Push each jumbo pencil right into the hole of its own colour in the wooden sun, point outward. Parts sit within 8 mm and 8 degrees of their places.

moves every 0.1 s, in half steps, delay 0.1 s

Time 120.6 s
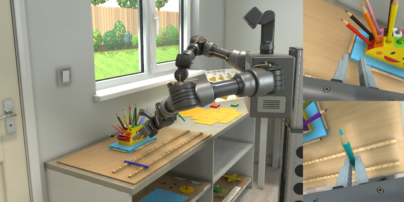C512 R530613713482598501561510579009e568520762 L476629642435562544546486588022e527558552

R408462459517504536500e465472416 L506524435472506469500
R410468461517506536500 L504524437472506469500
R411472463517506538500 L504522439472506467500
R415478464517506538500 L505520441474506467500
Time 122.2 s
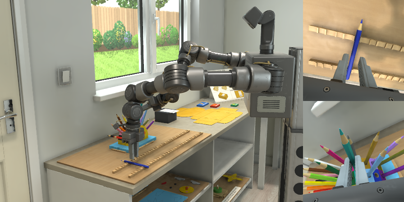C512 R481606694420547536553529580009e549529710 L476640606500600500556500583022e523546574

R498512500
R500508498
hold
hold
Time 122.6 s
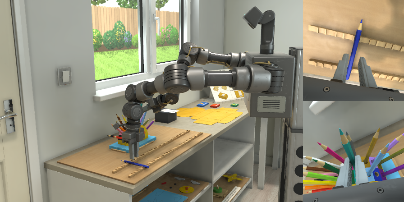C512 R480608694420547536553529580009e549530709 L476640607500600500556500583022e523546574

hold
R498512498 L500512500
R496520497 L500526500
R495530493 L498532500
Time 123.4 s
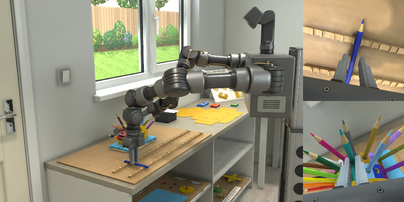C512 R479614692420547536553529580009e548536707 L476646607500600500556500583022e522550575

L500512500
R498508498
L498502500
R498508498500500500513 L498500500500498500478
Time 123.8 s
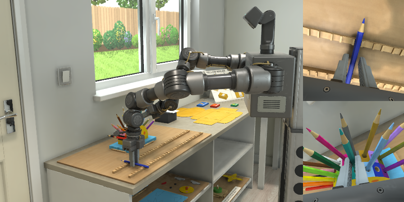C512 R479615692420547536553529580009e548537706 L476649607500600500556500583022e522552576

hold
L498502500
hold
hold
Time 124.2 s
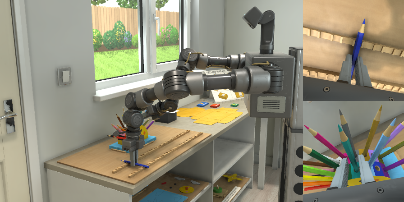C512 R479617692420547536553529580022e548538706 L476649607500600500555500583009e522552576

hold
hold
R513494494 L500492500
R527486489500500498500 L502484500500502500500
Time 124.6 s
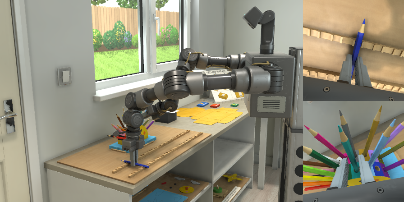C512 R479616692420547536553529580022e548538706 L476649607500600500555500583009e522552576

R537476489497500494500 L508476501507508507500
R542468495495500491500e507454507 L517472504514516516500e511466424
R555456501492500485500e515422508 L524468513519522522500e514466405
R569444502492500481500e525396507 L530466527519524526500
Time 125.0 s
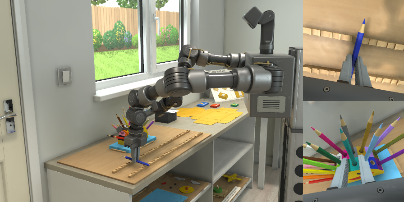C512 R486611690422552535554529579022e549533706 L478644607493600506561500579009e523548568

R582438508491500477500e534386516 L533466542520526528500
R588436513489500475500e547378520 L535464558520526530500
R591436517489500473500e551386536 L537466570518524530500
R591438519488500471500e553402552 L536466580518524530500
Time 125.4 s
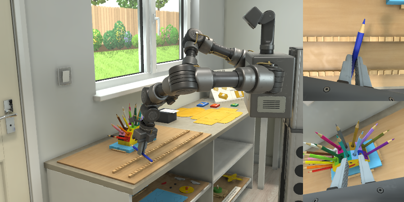C512 R502599692430565531558526577022e555512709 L484637616476595521574503567009e527544554

R591440521488500471500 L537468588516524530500
R591440521486500471500 L536470596514524532500
R591440519486500469500 L537470606514522534500
R587442519486500468500 L536470610512522535500
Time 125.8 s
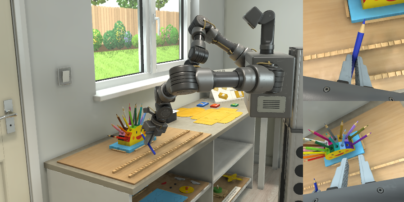C512 R520587696443579525562521576022e566494721 L491631634461585536582514556009e527544553

R572450513486500468500 L534472615512520535500e481514561
R553464507488500471500 L530472615512520535500
R529480502 L529476617511518537500
R510494499497500492500 L527476618511518537500
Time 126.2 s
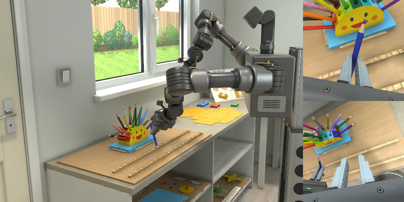C512 R534578698460590518565515574022e576486735 L498625657448571548584530546009e524547564

L525476616509516539500e492534584
L520478612509516539500e498528585
L516480611507514539500e501526589
R500498502 L511482607507512539500e504514594
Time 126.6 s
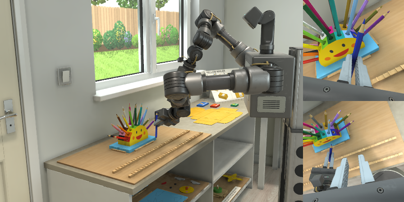C512 R534578698462591517566514574022e577485737 L502621680438552558578549539009e522553580

L505484602507512541500e512500611
L500486595507510541500e519492617
L494488581507508539500e525500604
L489490570504506536500e525518584
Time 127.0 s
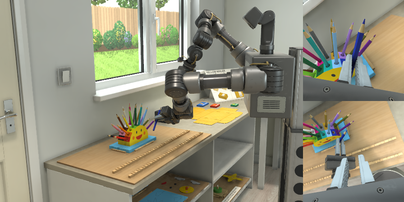C512 R534578698462591517566514574022e577485737 L503618699431532565565567536009e524555601

L472494564503504526500e519542552
L457498562
R500500498 L455502542
L460506519
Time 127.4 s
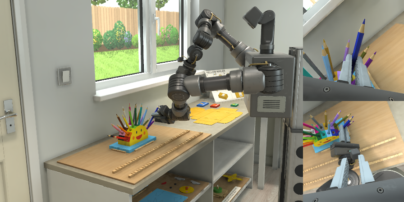C512 R534578698462591517566514574022e577485737 L497617712428520567555575537009e528561613

L472508499
L483510490e498514484
L490510487e498516480
L493510489e498520484
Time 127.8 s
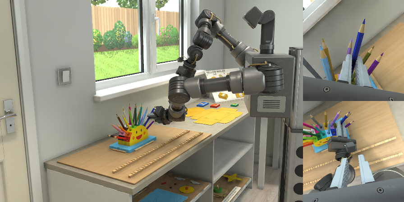C512 R534578698462591517566514574022e577485737 L493619713429520567555575536009e528564613

L495508491e499518488
L497508492e499520490
hold
L498502496
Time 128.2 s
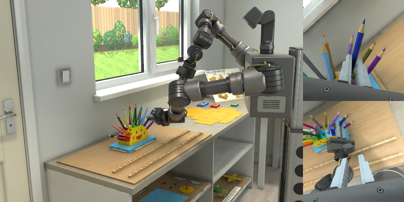C512 R534578698462591517566514574022e577485737 L492620711428520567555575536009e528567610

L498500498500500500500
hold
hold
L497506492e499508494
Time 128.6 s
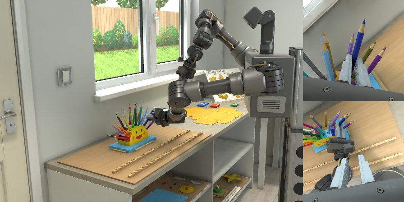C512 R534578698462591517566514574022e577485737 L491620711429520567555575536009e528568610

L492512485e500518482
L487520479e501528474
L485522478
L485522478
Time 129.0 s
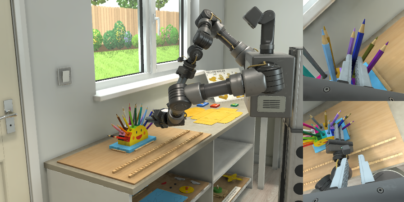C512 R534578698461591517566514574022e577485737 L490623708429520567555575536009e528571607

L488518481
L493512489
L497506494500500500513
hold
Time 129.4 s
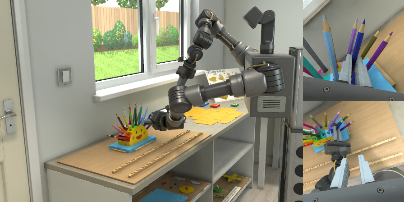C512 R534578698461591517566514574022e577485737 L488625706429520567555575536009e528573605

hold
hold
L502498498
L515492490
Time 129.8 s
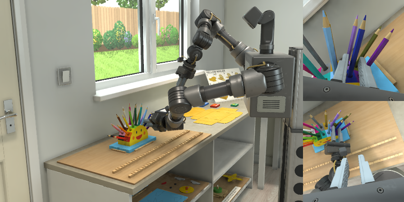C512 R534578698462591517566514574022e577485737 L487626705429520567555575536022e528573605

L524488483
L528482478
L526478479
L533466474
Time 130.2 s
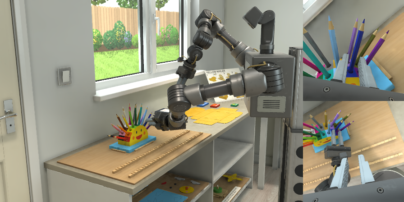C512 R534578698462591517566514574022e577485737 L492623701429520567555575536022e527571603

L540456469
L546450464
L546448464
L538454469
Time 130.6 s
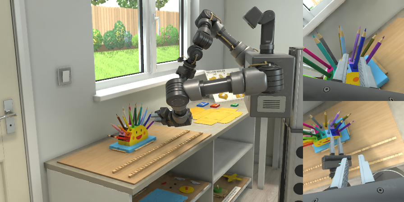C512 R534578698462591517566514574022e577485737 L500615695429520567555575536022e525564599

L530466478
L517480490
hold
L502498500
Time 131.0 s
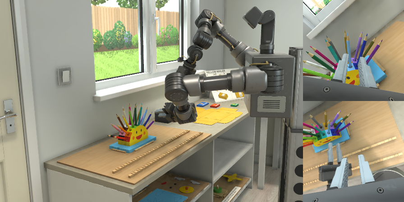C512 R534578698462591517566514574022e577485737 L505609691429520567555575536022e524558597

hold
hold
hold
hold
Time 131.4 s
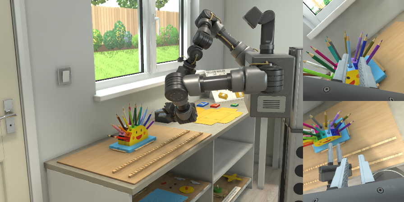C512 R534578698462591517566514574022e577485737 L505609691429520567555575536022e524558597

hold
hold
L500500500
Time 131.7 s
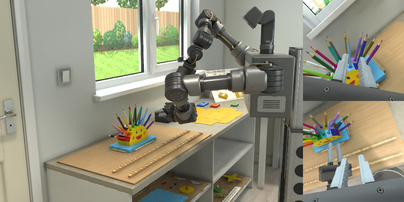C512 R534578698462591517566514574022e577485737 L505609691429520567555575536022e524558597

done
